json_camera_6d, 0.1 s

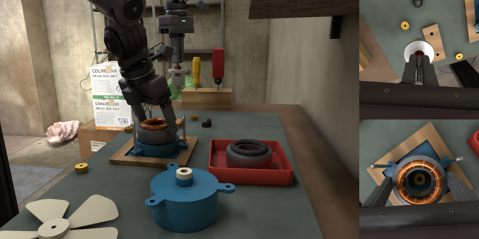R -52 11 669, 26 82 51, 74 17 -66, 91. L -6 -181 856, 3 96 28, -60 24 -76, 9. Base. Camera 1131, -3 -96 -29
{"right": {"position": [-0.052, 0.011, 0.669], "rotation": [0.627, -0.543, 0.559, 0.735, 0.174, -0.655], "gripper": 0.091}, "left": {"position": [-0.006, -0.181, 0.856], "rotation": [0.797, 0.151, -0.584, -0.603, 0.241, -0.761], "gripper": 0.009}, "base": [0.000, 0.000, 0.000]}

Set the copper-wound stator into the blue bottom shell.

{"right": {"position": [-0.053, 0.014, 0.670], "rotation": [0.628, -0.543, 0.558, 0.734, 0.174, -0.657], "gripper": 0.081}, "left": {"position": [-0.007, -0.182, 0.856], "rotation": [0.797, 0.151, -0.584, -0.603, 0.241, -0.761], "gripper": 0.000}, "base": [0.000, 0.000, 0.000]}
